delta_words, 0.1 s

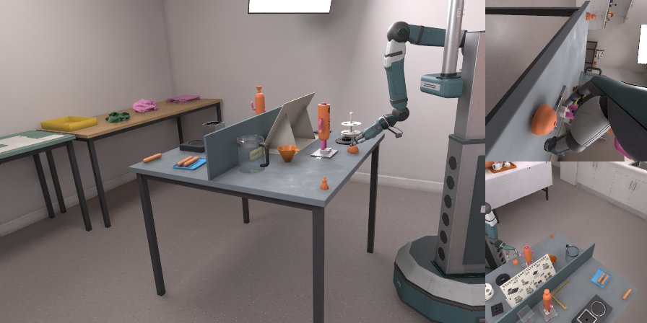R 532 481 1660, -51 63 59, -76 0 -65, 47, tips 15 5 124, 15 89 125, 6 43 74. Base. Camera 536, -2 31 95, 100 7 0

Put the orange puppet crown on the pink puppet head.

R left 4 down 17 away 6 cw 1i500500500m500500500 B500500500
